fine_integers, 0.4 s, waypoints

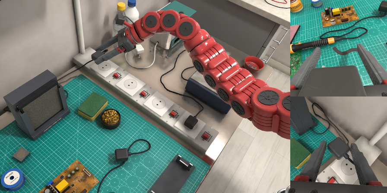R 702 -588 131, 79 -2 -62, -4 -100 -1, 52. L 681 14 80, 48 -66 -58, -82 -56 -4, 80. Camera 685 89 750, -16 -61 -78, -99 12 11
70185,-58760,13108,28208,-598,13766,5237,68079,1362,8019,21855,-11848,11620,8000

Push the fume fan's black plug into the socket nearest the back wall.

68110,-62699,8899,28333,-1,13768,4295,68084,1354,8013,21844,-11846,11631,8000
